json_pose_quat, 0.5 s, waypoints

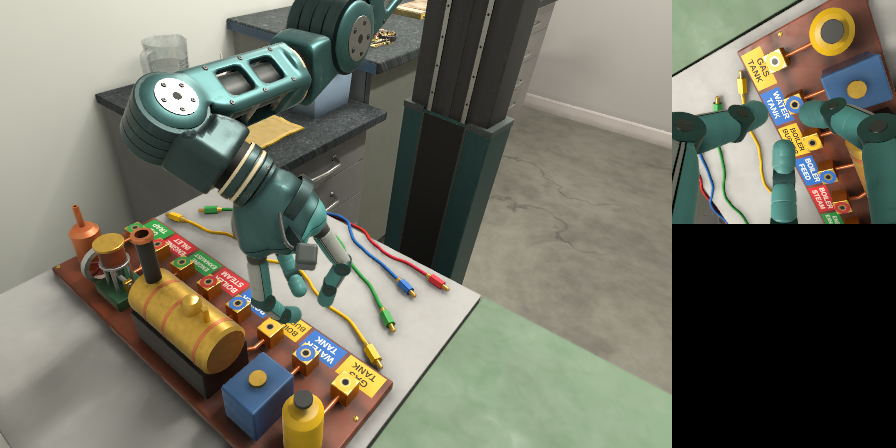R 560 207 200, -14 22 -96, 60 -75 -26, 28, tips 0 -22 153, 19 11 153, -19 11 153. Base. Camera 806 468 581, -59 -53 -61, -69 72 5
{"arm": {"position": [0.560, 0.207, 0.200], "rotation": [0.129, -0.936, -0.327, 0.032], "gripper": 0.028, "thumb": [0.000, -0.022, 0.153], "index": [0.019, 0.011, 0.153], "middle": [-0.019, 0.011, 0.153]}, "base": [0.000, 0.000, 0.000]}

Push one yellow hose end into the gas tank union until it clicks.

{"arm": {"position": [0.489, 0.217, 0.113], "rotation": [0.275, -0.958, -0.074, -0.016], "thumb": [0.000, -0.022, 0.152], "index": [0.020, 0.011, 0.153], "middle": [-0.020, 0.011, 0.153]}}
